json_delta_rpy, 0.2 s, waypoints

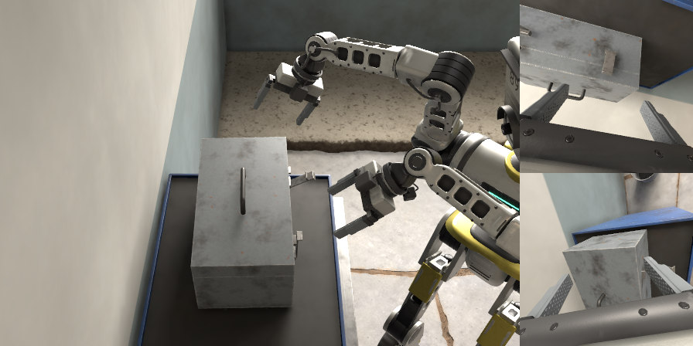R 296 -524 263, 34 -31 -89, -66 60 -46, 110. L 420 -225 240, 55 -50 -67, 68 74 0, 110. Camera 1063 228 1163, -47 -51 -72, -72 69 -1

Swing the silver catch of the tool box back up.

{"right": {"position": {"x": 0.1, "y": -1.4, "z": 8.0}, "rotation": {"roll": 0.0, "pitch": 0.1, "yaw": 0.0}}, "left": {"position": {"x": -3.7, "y": 3.2, "z": 5.0}, "rotation": {"roll": 0.1, "pitch": 0.2, "yaw": 0.0}}}
